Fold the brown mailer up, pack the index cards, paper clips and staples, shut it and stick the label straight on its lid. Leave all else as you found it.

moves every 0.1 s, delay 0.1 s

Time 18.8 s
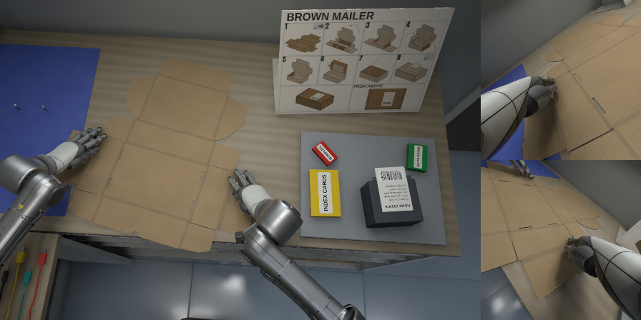C571 R504756301492598482467515593039t530605601i528652609m504668607r481656606e568708215 L395758332511599489472493404039t530395601i528348609m505332608r481343605e356699229

R522499488499498500500m501498503 L507497469497507501500i501497495m501503503
R522499489499498500500m500497503 L508497469497507501500m501502503
R522499489499498500500m500497503 L507497469497507501500r500500501
R521499489499498500500m500499501 L506497469496507501500i500497496m501502503
R521499489498498499500m499498503 L506497470496507501500m502503504
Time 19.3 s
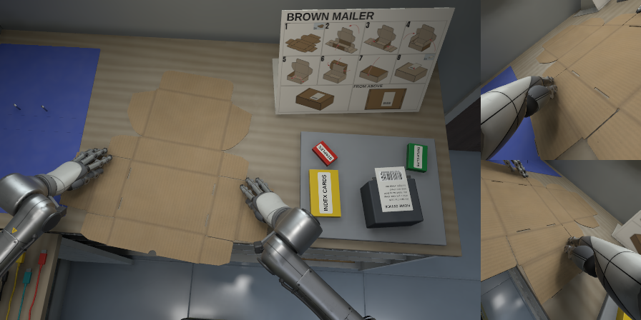C571 R515756296493598481464515592038t530605601i528652609m506666609r481656606e577705209 L398757316508599485462489408039t530395601i529348608m504333608r481344605e349699220

R520500490 L506497470497506500500m502503504
R515499490499499500500m499497503 L506497469497506500500
R510499489m498499501 L505498472497506501500m501502502
R505500489m499498502 L503499478m501501501
R501500490m499497503 L501499484498501500500
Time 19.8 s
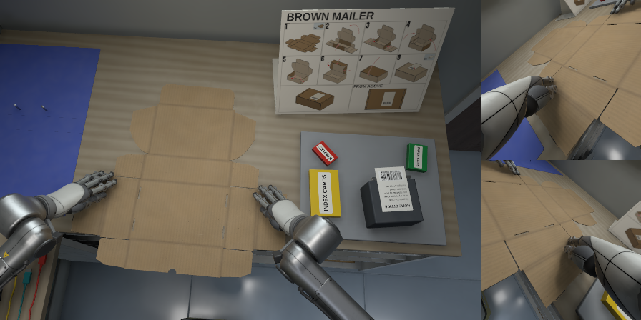C571 R523755290494598480461516591038t530605601i528652609m505666610r481656606e584702203 L401756300504598480452484414039t530395601i529348608m505334610r481344606e343698212

R499500490 L500500486m501503503
R499500492 L500500489m501503503
R500500495 Lm501504504
Rm501497503
R500500499
